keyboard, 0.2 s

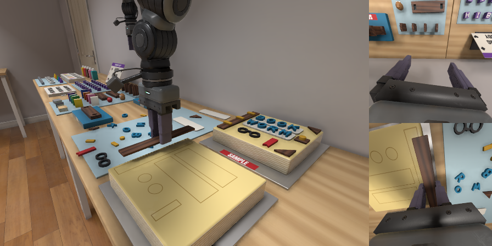R -58 201 404, 0 100 0, -64 0 77, 28. L -308 20 1224, 0 100 0, -50 0 87, 94. Base. Camera 287, 0 39 92, 100 1 0

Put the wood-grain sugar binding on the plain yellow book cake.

R> a2 r1 s20 x3
